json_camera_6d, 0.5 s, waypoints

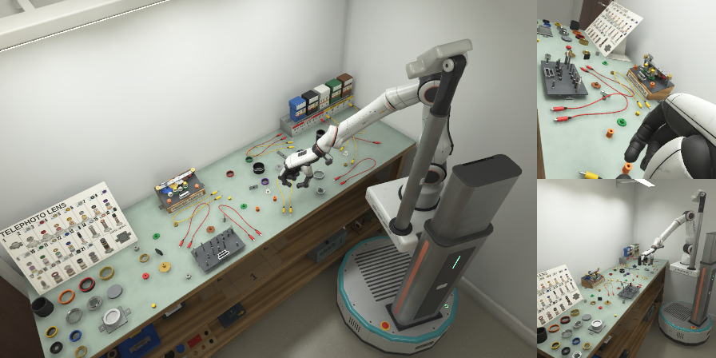R 113 36 1570, -8 83 55, -99 -14 6, 7, tips 24 46 154, 25 88 157, 9 61 106, -14 57 94, -30 55 85. Base. Camera 2110, -7 -69 -72
{"arm": {"position": [0.113, 0.036, 1.570], "rotation": [-0.129, 0.540, -0.832, -0.988, -0.141, 0.062], "gripper": 0.007, "thumb": [0.024, 0.046, 0.154], "index": [0.025, 0.088, 0.157], "middle": [0.009, 0.061, 0.106], "ring": [-0.014, 0.057, 0.094], "little": [-0.030, 0.055, 0.085]}, "base": [0.000, 0.000, 0.000]}

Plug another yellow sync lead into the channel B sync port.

{"arm": {"position": [0.104, 0.114, 1.638], "rotation": [-0.076, 0.548, -0.833, -0.997, -0.064, 0.049], "gripper": 0.007, "thumb": [0.024, 0.046, 0.154], "index": [0.026, 0.088, 0.156], "middle": [0.009, 0.061, 0.106], "ring": [-0.014, 0.057, 0.094], "little": [-0.030, 0.055, 0.085]}, "base": [0.000, 0.000, 0.000]}
